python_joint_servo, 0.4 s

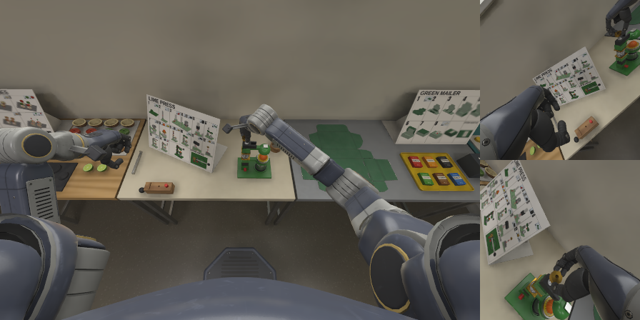R joints 17 47 -65 79 21 -69 35, 579 -23 268, 1 -1 -100, 97 25 1, 19, tips 15 29 125, 24 64 126, 6 61 125, -10 42 56, -22 42 51. L joints 90 42 -61 117 56 -92 -9, 402 360 382, 0 0 -100, -98 17 0, 12, tips 17 -28 106, 17 -66 108, 6 -43 74, -10 -41 66, -22 -39 60. Torso joints 821. Base. Head 0 58. Camera 103 1 847, 53 0 -85, 0 -100 0
right.servo_j([0.298, 0.823, -1.135, 1.372, 0.371, -1.196, 0.609])
right.gripper.move(0.019)
right.move_thumb(0.015, 0.029, 0.125)
right.move_index(0.024, 0.064, 0.126)
right.move_middle(0.006, 0.061, 0.125)
right.move_ring(-0.010, 0.042, 0.056)
right.move_little(-0.022, 0.042, 0.051)
left.servo_j([1.562, 0.737, -1.059, 2.034, 0.970, -1.611, -0.152])
left.gripper.move(0.012)
left.move_thumb(0.017, -0.028, 0.106)
left.move_index(0.017, -0.066, 0.108)
left.move_middle(0.006, -0.043, 0.074)
left.move_ring(-0.010, -0.041, 0.066)
left.move_little(-0.022, -0.039, 0.060)
torso.move(0.821)
base.move(0.000, 0.000, 0.000)
head.move(0.001, 1.011)

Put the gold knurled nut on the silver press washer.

right.servo_j([0.306, 0.820, -1.136, 1.379, 0.371, -1.198, 0.605])
right.gripper.move(0.004)
right.move_thumb(0.018, 0.052, 0.117)
right.move_index(0.021, 0.048, 0.121)
right.move_middle(0.006, 0.054, 0.122)
right.move_ring(-0.011, 0.042, 0.056)
right.move_little(-0.021, 0.042, 0.051)
left.servo_j([1.562, 0.734, -1.062, 2.041, 0.966, -1.614, -0.146])
left.move_middle(0.006, -0.044, 0.074)
left.move_little(-0.022, -0.039, 0.059)
